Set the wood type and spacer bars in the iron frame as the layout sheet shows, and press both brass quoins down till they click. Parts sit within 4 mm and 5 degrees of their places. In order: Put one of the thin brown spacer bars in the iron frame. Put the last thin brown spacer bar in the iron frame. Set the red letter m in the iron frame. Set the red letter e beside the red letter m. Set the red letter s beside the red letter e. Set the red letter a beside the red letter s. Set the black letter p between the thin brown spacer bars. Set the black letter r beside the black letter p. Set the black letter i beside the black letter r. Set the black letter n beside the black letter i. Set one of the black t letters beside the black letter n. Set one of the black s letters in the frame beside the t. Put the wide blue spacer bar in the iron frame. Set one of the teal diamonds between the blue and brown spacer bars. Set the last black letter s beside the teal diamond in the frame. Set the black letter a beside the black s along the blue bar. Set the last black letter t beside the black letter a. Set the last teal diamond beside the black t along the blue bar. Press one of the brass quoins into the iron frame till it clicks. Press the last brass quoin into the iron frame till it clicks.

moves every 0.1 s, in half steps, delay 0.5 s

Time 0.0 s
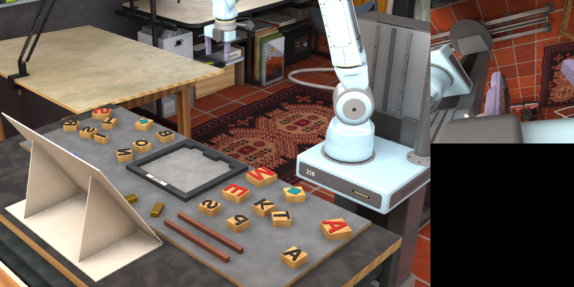C527 R508658695500600499430501571072e577579663

hold
B500497500
B500487500
B500475500
B500463500
B500453500
B500445500
B500441500
B500439500
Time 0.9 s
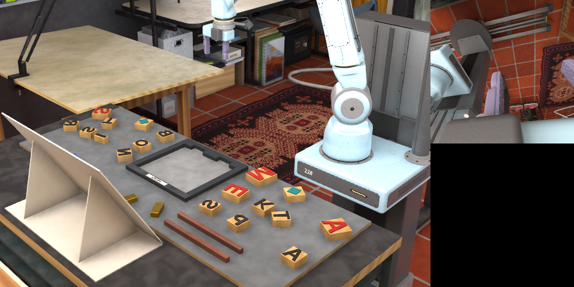C527 R504658699500600499430501571072e573579667

B500439500
B499443500
B499450500
B501458500
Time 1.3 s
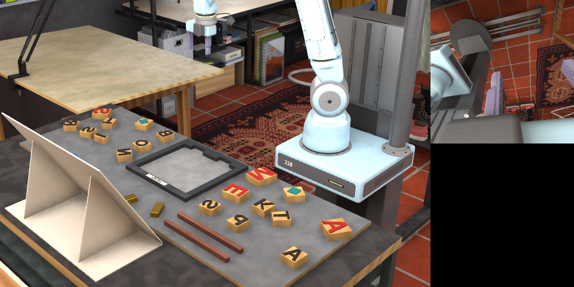C527 R490658713500600499430501571072e562579678

B501467500
B499479500
B499491500
hold
